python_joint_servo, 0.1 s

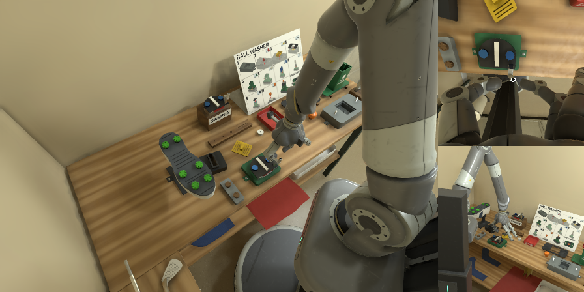R joints 25 26 -22 139 28 23 34, 308 -244 126, 2 2 -100, -46 -89 -3, 34, tips 0 -30 158, 30 124 157, 0 27 160, -30 124 157. Torso joints 845. Base. Camera 271 315 875, 28 -52 -81, -88 -48 0
arm.servo_j([0.441, 0.455, -0.381, 2.421, 0.493, 0.404, 0.590])
arm.gripper.move(0.034)
arm.move_thumb(0.000, -0.030, 0.158)
arm.move_index(0.030, 0.124, 0.157)
arm.move_middle(0.000, 0.027, 0.160)
arm.move_ring(-0.030, 0.124, 0.157)
torso.move(0.845)
base.move(0.000, 0.000, 0.000)

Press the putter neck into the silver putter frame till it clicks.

arm.servo_j([0.315, 0.356, -0.516, 2.419, 0.331, 0.530, 0.682])
arm.move_ring(-0.030, 0.124, 0.158)
